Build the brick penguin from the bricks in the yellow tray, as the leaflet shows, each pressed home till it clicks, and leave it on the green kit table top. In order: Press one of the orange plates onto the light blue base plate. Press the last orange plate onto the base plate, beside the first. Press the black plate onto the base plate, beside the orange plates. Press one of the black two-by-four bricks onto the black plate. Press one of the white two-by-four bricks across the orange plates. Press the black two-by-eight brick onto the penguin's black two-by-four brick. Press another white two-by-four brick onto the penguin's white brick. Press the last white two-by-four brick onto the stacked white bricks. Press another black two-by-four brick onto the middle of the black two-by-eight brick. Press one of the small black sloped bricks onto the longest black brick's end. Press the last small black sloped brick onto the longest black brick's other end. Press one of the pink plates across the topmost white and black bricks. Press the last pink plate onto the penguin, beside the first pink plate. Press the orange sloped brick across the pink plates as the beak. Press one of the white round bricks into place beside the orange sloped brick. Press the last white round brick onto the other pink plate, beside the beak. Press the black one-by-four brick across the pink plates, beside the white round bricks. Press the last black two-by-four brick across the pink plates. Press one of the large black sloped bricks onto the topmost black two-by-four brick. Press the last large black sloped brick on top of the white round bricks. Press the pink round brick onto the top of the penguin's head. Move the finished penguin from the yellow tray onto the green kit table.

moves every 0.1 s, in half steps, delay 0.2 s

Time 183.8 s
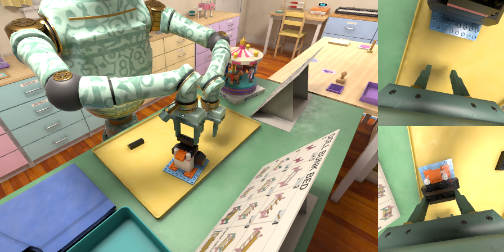C539 R497619378500600500415500553062e429560357 L519636407500600500414500550047e532568477

hold
hold
hold
hold
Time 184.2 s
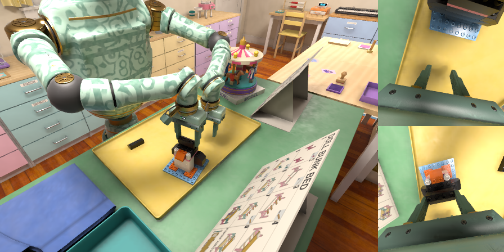C539 R498621378500600500414500551062e429561357 L519636407500600500414500550047e532568477

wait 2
R498502502
R500504502
R500504502
R500504502
R498506500
R498508500
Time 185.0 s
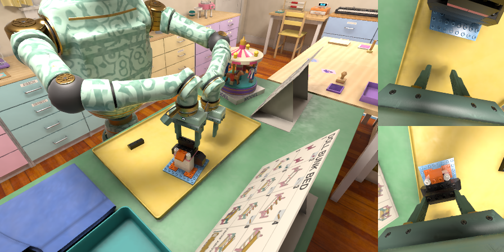C539 R498622378500600500414500551062e429561357 L519636407500600500414500550047e532568477

R500512500
R500518500
R500524500
R498530500
